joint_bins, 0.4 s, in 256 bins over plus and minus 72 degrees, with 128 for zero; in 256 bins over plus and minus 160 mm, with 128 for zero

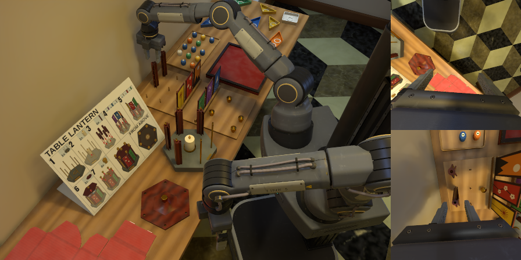R joints 44 50 14 42 -27 78 -86, 502 -614 977, 0 0 -100, -79 61 0, 41. L joints -10 15 -2 96 -20 73 15, 435 221 1124, 0 0 -100, 0 100 0, 110. Torso joints 575. Base. Camera 556 573 1987, -12 -60 -79, -98 20 0

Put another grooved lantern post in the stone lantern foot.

128 129 128 128 128 127 127 96 128 128 128 128 128 128 128 255 128 128 128 128
